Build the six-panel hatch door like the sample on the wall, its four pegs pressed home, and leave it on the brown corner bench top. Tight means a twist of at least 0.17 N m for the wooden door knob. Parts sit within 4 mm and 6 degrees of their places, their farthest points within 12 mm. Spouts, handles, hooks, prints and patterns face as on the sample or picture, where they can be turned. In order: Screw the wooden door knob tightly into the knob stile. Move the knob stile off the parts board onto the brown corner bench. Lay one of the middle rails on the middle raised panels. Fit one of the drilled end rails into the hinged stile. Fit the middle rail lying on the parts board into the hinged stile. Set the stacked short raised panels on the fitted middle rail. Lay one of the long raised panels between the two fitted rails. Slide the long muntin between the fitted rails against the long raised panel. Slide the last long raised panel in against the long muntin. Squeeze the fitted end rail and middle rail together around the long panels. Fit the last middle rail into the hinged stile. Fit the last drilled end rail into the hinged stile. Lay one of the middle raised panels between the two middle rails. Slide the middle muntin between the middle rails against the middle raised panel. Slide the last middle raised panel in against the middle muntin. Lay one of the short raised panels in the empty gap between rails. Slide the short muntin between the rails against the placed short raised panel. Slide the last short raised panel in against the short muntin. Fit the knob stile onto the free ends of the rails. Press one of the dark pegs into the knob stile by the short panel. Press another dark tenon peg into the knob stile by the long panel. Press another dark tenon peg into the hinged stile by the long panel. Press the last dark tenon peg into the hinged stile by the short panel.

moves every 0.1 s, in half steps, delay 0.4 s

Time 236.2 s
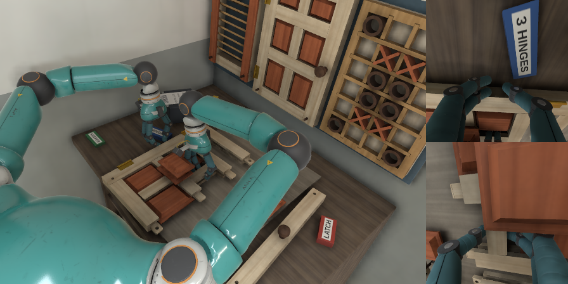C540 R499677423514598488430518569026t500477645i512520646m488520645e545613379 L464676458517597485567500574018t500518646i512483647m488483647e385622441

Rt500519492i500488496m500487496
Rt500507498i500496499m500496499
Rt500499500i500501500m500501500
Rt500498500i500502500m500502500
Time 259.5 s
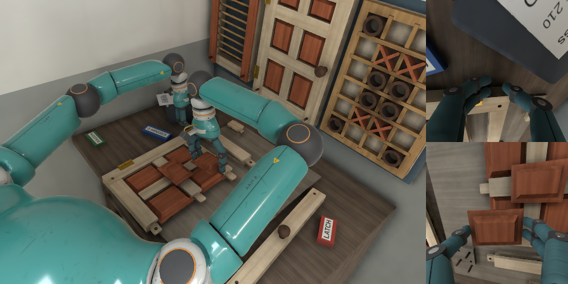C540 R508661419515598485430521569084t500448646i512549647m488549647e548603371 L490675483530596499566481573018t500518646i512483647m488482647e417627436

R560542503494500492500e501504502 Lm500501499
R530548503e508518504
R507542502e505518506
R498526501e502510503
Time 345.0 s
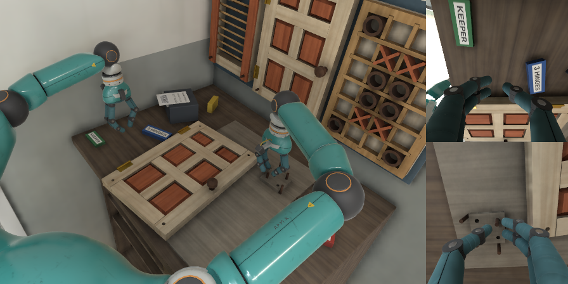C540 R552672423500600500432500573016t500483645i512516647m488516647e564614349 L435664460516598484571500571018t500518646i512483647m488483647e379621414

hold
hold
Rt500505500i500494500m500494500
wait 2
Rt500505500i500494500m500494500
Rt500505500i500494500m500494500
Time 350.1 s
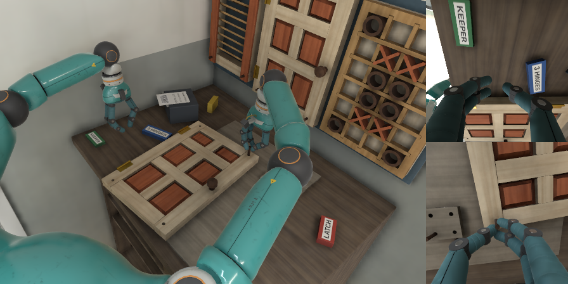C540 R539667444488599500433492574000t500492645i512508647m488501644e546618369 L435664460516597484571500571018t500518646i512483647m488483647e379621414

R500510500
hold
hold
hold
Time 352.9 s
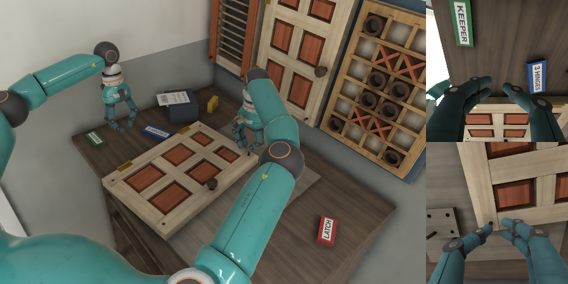C540 R535668446500600499433501574013t500485645i512515647m488514647e542616372 L435663460516598484571500571018t500518646i512483647m488483647e379621414

Rt500493504
R501528502497500502500t500492505
Rt500491505
Rt500490505
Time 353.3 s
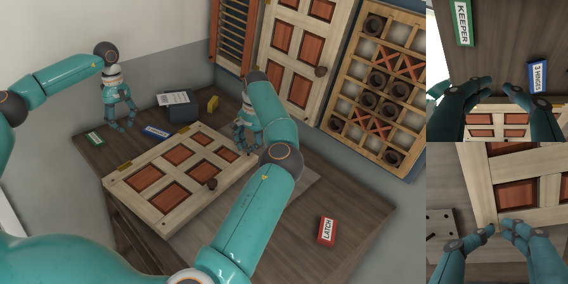C540 R536670445501600499433501574009t500488643i512515647m488514647e542617372 L435663459516598484571500571018t500518646i512483647m488483647e378621414

Rt500489505
R500518503t500487505m500502500
R498498504t500487505
R505488496t500488504
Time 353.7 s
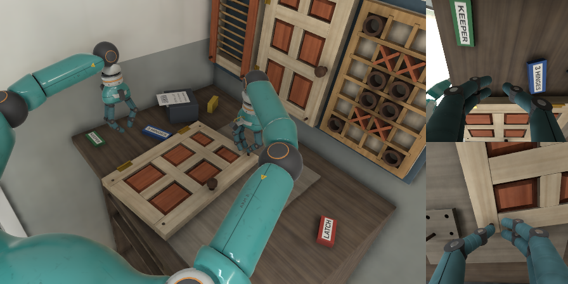C540 R536670445501600498433502574009t500488643i512515647m488514647e541617372 L435663459516597484571500571018t500518646i512483647m488483647e378621414

R517486482t500494502
R528488464t500504498
R539496446t500507497
R550500433501500502500t500507497e573482430
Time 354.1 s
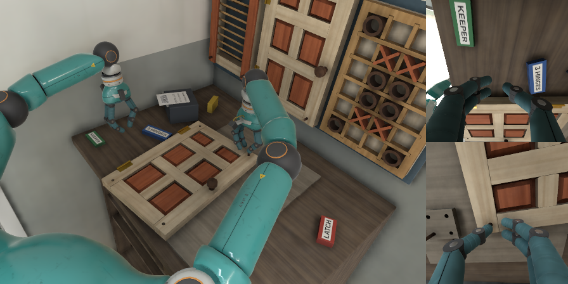C540 R535669446501600498432502574017t500481647i512515647m488515647e540617373 L435664460516597484571500571018t500518646i512483647m488483647e378621414

R555502426
R554500425501500502500
R554502425
R552500429500498500500
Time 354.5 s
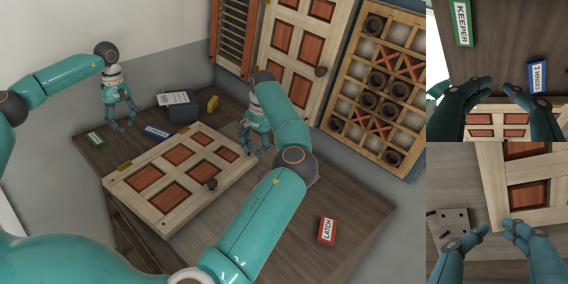C540 R541667439500600498433502574020t500479647i512515647m488516647e550615366 L435663460516597484571500571018t500518646i512483647m488483647e378621414

R548500434
R540500447500500500500
R528500464
R514502479
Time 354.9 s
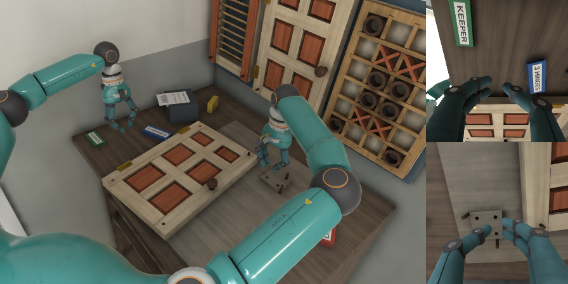C540 R553667422500600500432500574016t500482645i512515647m488516647e564613348 L435664460516597484571500571018t500518646i512483647m488483647e378621414

R506502491
hold
hold
hold
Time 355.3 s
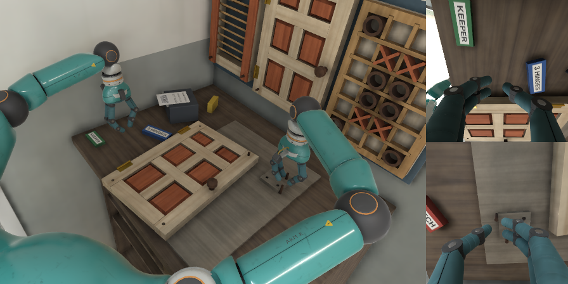C540 R562667410500600500432500573016t500482645i512515647m488516647e571613336 L435663460516597484571500571018t500518646i512483647m488483647e378621414

hold
R495510506
R490518510
R493522508
R498520504
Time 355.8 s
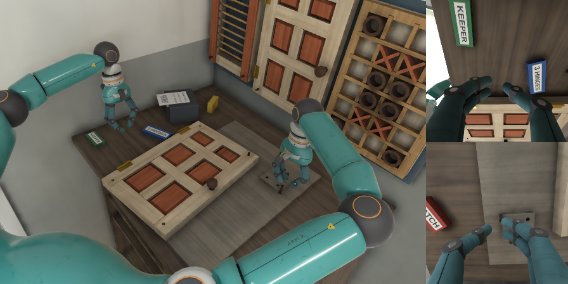C540 R563667409500600500432500573016t500482645i512515647m488516647e572613335 L435664460516597484571500571018t500518646i512483647m488483647e378621414

R500518500e500500500
R500516500e500500500
R500508500
hold
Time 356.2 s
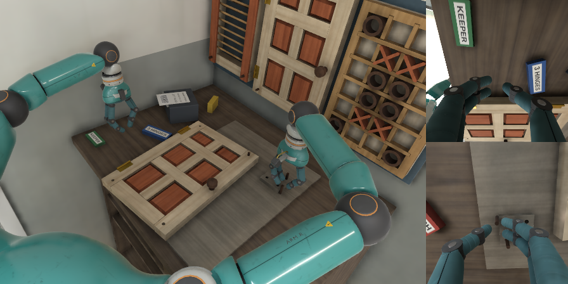C540 R561671411500600500432500573016t500482645i512515647m488516647e571614337 L435664460516597484571500571018t500518646i512483647m488483647e378621414

R500500500
hold
hold
Rt500505500i500495500m500495500
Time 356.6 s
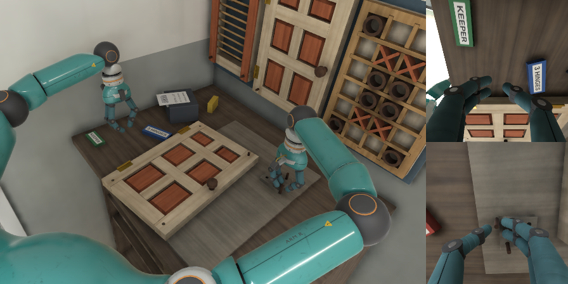C540 R561674411500600500432500573016t500482645i512515647m488516647e571614337 L435664460516597484571500571018t500518646i512483647m488483647e378621414

hold
Rt500505500i500495500m500495500
Rt500505500i500494500m500494500
Rt500505500i500494500m500494500
Rt500505500i500494500m500494500
Rt500501499i500498499m500499499
Rt500504497i500495497m500498498
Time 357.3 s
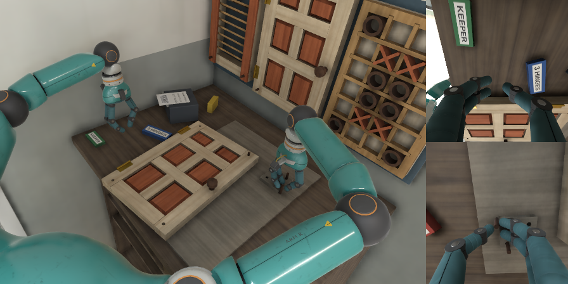C540 R561674411500600500432500573008t500487645i512511647m488512647e571614337 L435664460516597484571500571018t500518646i512483647m488483647e378621414

Rt500508496i500492496m500495497
Rt500510495i500491496m500494497
Rt500509496
Rt500505498i500493497m500499500
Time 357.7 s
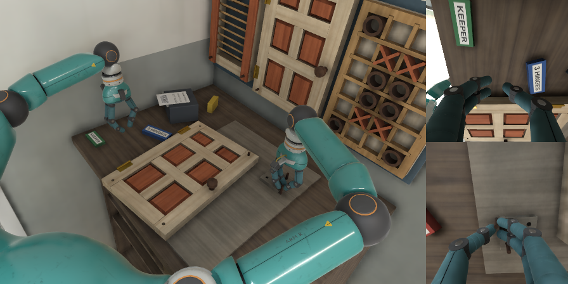C540 R561674411500600500432500573000t500490646i512508648m488506647e571614337 L435664460516597484571500571018t500518646i512483647m488483647e378621414

R500496500t500501500i500495498m500502501
R500488500
R500476500
R500462500
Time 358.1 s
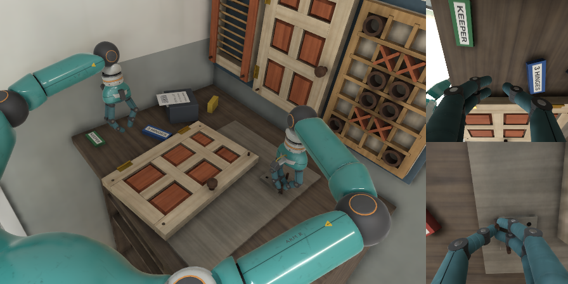C540 R561674411500600500432500573000t500492644i512508647m488503644e571614337 L435664460516597484571500571018t500518646i512483647m488483647e378621414

R484456492
R452460479
R422470466500500503500e500480483
R405484456499500506500e501482482
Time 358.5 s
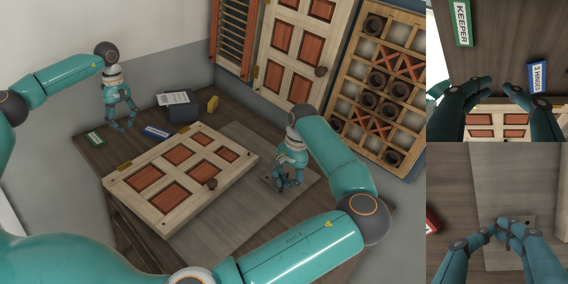C540 R561671411500600500432500573000t500491645i512508647m488504645e571614337 L435664460516597484571500571018t500518646i512483647m488483647e378621414

R397492452499500506500t500503499i500494498
R394498452499500506500t500504498i500493497m500499500
R392502453499500506500t500505498
R392500453499500506500t500507497i500492496m500497499
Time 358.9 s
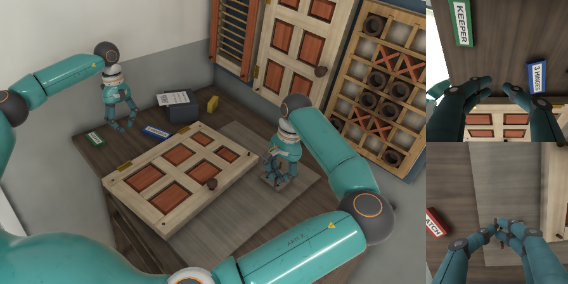C540 R551663407499600500432499573000t500491645i512508647m488504645e571610334 L435664460516597484571500571018t500518646i512483647m488483647e378621414

R392500453499500506500t500507497i500491496e486482515
R392500453500500507500t500508496i500490495m500497498
R392500453
R394500452499500506500t500508497m500497499
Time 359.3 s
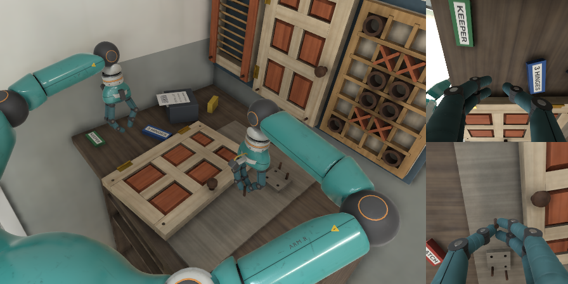C540 R528662396496600500432497573000t500491645i512508647m488504645e571608333 L435664460516597484571500571018t500518646i512483647m488483647e378621414

R398500454499500506500
R404502459500500507500e463474540
R422504466
R444504475
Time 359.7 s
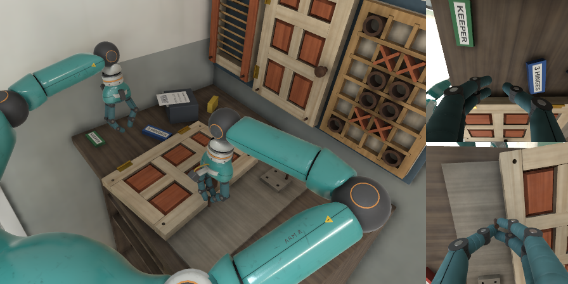C540 R504662385492600500432494573000t500492644i512508647m488502644e567604338 L435664460516598484571500571018t500518646i512483647m488483647e378621414

R466506485t500506497i500490496m500499499
R486506495t500502499i500493497m500501500
Rt500501500i500493498m500502501
hold
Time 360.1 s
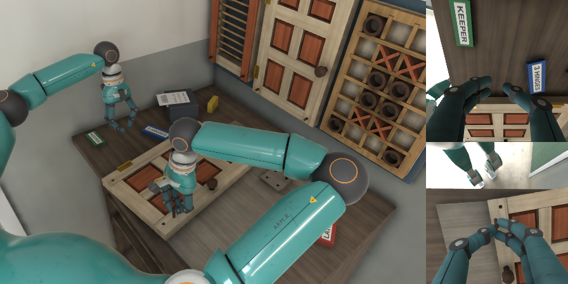C540 R483662376489599501432492573000t500493645i512508647m488502644e559599347 L435663460516598484571500571018t500518646i512483647m488483647e378620414

Ri500494498
Rt500503498
hold
hold
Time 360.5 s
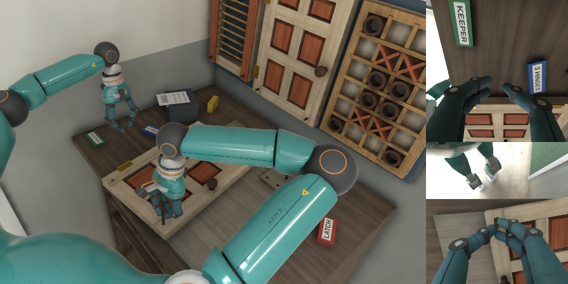C540 R478663374488599500432492573000t500491645i512508647m488503645e556598350 L435664460516597484571500571018t500518646i512483647m488483647e378621414

R498500504502500496500
R496500505504500492500
R495498506504500492500
R496498505502500493500
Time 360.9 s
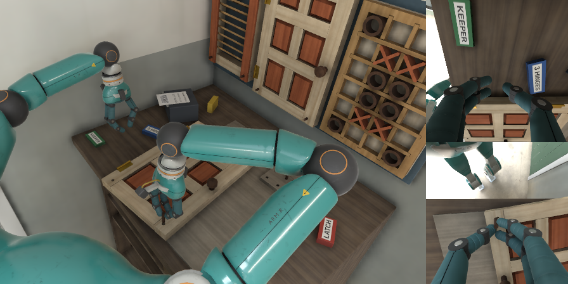C540 R478663374488599500432492573000t500491645i512508647m488504645e556598350 L435664460516597484571500571018t500518646i512483647m488483647e378620414

hold
hold
hold
hold
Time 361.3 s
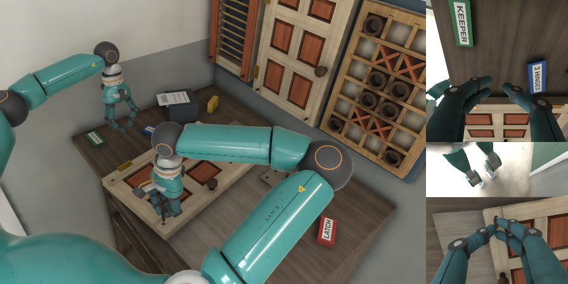C540 R478663375492600502432493573000t500491645i512508647m488504645e554597352 L435664460516597484571500571018t500518646i512483647m488483647e378620414

hold
R500504500
R500508500499500506500
R502510499499500508500
R502512499
R500512500
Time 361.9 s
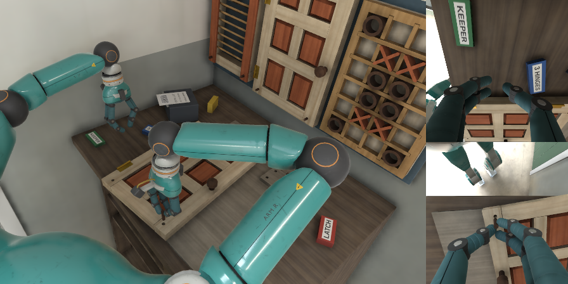C540 R478663375494600503432494573000t500491645i512508647m488504645e553597353 L435664460516597484571500571018t500518646i512483647m488483647e378620414

R497510500
R500510500
R502510499
R500508500
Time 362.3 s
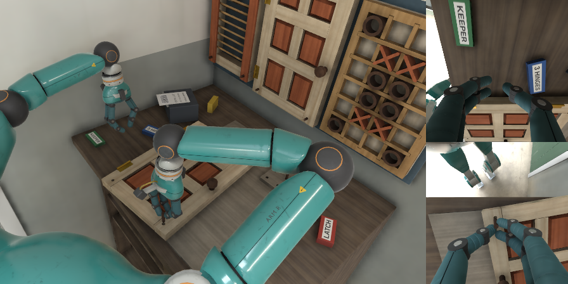C540 R478665375490599502432492573000t500491645i512508647m488504645e555599352 L435664460516598484571500571018t500518646i512483647m488483647e378621414

R500508500
R500508500
R500510500
R500510500
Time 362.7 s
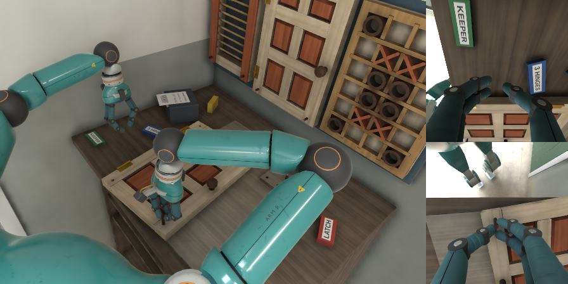C540 R478667375490599502432492573000t500491645i512508647m488504645e555600353 L435664460516597484571500571018t500518646i512483647m488483647e378621414

R500512500
R500510500
hold
hold
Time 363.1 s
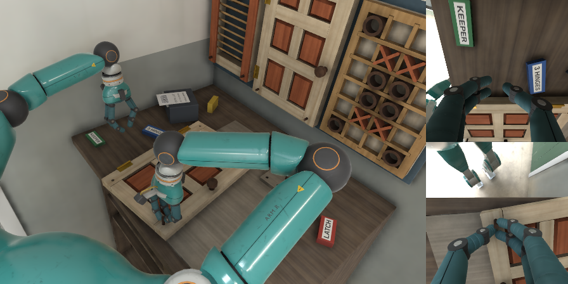C540 R478669375490599502432492573000t500491645i512508647m488504645e555600353 L435664460516597484571500571018t500518646i512483647m488483647e378620414

Rt500502500
Rt500501500i500498499
Rt500499500i500501500
Rt500498499i500502500m500502500
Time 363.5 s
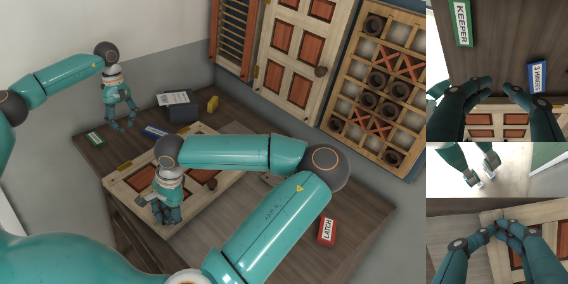C540 R478671375490599502432492573000t500491645i512508647m488504645e555601354 L435664460516597484571500571018t500518646i512483647m488483647e378621414

Rt500497500i500503500m500504500
Rt500496500i500504500m500505500
Rt500495501i500506500m500508501
Rt500497500m500508501
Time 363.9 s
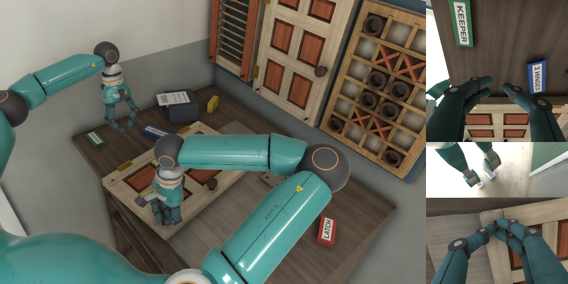C540 R478671375490599502432492573000t500490645i512508647m488504645e555601354 L435664460516597484571500571018t500518646i512483647m488483647e378621414

hold
hold
Ri500500499
R498486501
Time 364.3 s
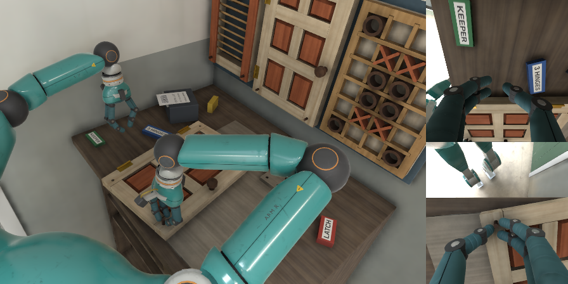C540 R478671375490599502432492573007t500486645i512512647m488508645e555601354 L435664460516597484571500571018t500518646i512483647m488483647e378621414

R497472502499500498500e492480493
R488474504498500491500
R479488508496500485500
R480500510498500487500
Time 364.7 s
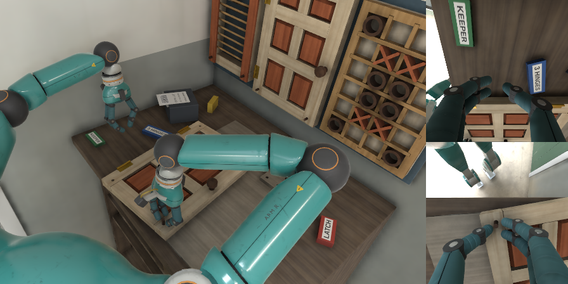C540 R478671375490599502432492573013t500485645i512515647m488514646e555601354 L435664460516597484571500571018t500518646i512483647m488483647e378621414

R491510504498500491500
R498514501
R500516500499500498500
R500518497t500498501
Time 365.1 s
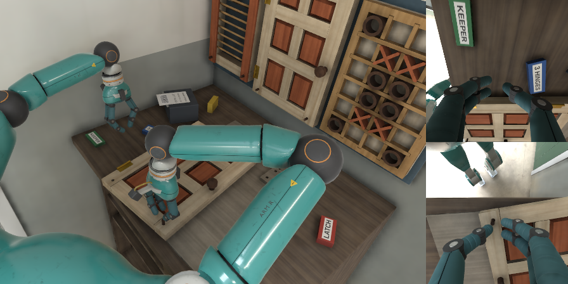C540 R475666376496600501432497573013t500485645i512515646m488514646e549597356 L435663460516598484571500571018t500518646i512483647m488483647e378621414

R500522497498500501500t500497502
R500524497498500501500t500496503
R500524497t500495503
Rt500493503
